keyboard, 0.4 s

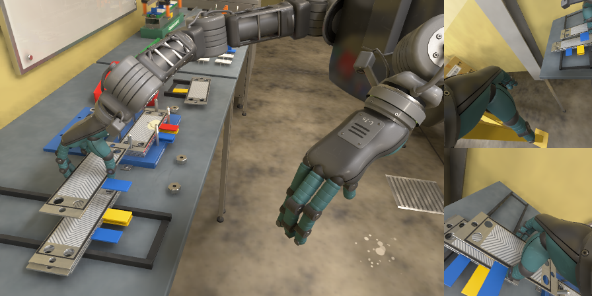R -240 431 529, 0 100 1, -99 0 15, 70, tips 13 5 124, 24 90 125, 6 90 125, -10 43 56. L 146 304 324, 0 100 0, 85 0 53, 96, tips 15 12 123, 21 -106 124, 4 -106 125, -12 -107 122. Base. Camera 533, 3 56 83, 100 -5 0

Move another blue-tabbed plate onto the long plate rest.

R> a9 f40 s51 x15
